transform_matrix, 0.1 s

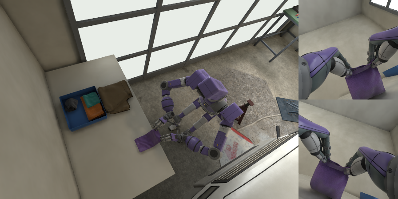R 554 -66 100, 95 18 -26, 26 -3 96, 0, tips 16 39 126, 22 51 126, 4 49 125, -13 47 121. L 560 20 106, 87 -42 -25, -27 3 -96, 0, tips 14 -39 126, 20 -51 126, 3 -49 126, -13 -47 122. Base. Camera 1024 151 1469, -37 -31 -87, -81 56 15
right matrix: -0.166 0.265 0.950 0.554 0.983 -0.030 0.180 -0.066 0.076 0.964 -0.256 0.100; gripper: 0.000; thumb: 0.016 0.039 0.126; index: 0.022 0.051 0.126; middle: 0.004 0.049 0.125; ring: -0.013 0.047 0.121
left matrix: -0.415 -0.268 0.869 0.560 -0.905 0.029 -0.424 0.020 0.089 -0.963 -0.255 0.106; gripper: 0.000; thumb: 0.014 -0.039 0.126; index: 0.020 -0.051 0.126; middle: 0.003 -0.049 0.126; ring: -0.013 -0.047 0.122
base: 0.000 0.000 0.000

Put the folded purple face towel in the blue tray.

right matrix: -0.169 0.373 0.913 0.561 0.980 -0.040 0.197 -0.067 0.110 0.927 -0.358 0.122; thumb: 0.018 0.070 0.112; index: 0.019 0.033 0.118; middle: 0.005 0.042 0.122
left matrix: -0.395 -0.376 0.839 0.568 -0.911 0.041 -0.410 0.020 0.120 -0.926 -0.358 0.130; thumb: 0.018 -0.070 0.112; index: 0.020 -0.033 0.118; middle: 0.005 -0.040 0.121; ring: -0.013 -0.048 0.121
